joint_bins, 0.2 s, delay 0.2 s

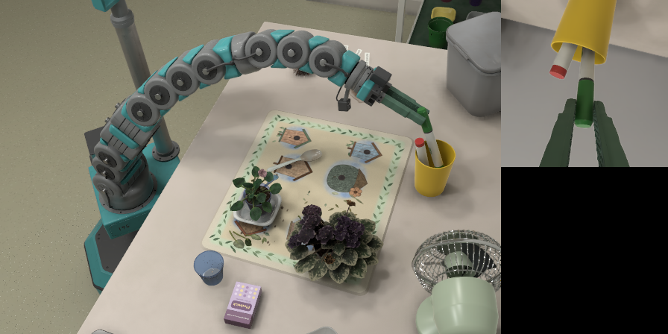R joints -42 12 -11 8 -13 15 21, 544 667 939, 74 57 -36, -66 73 -18, 20. Torso joints 205. Camera 1307 101 1894, -63 15 -76, 35 93 -11

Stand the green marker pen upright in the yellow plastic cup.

128 131 128 126 128 131 126 43 128
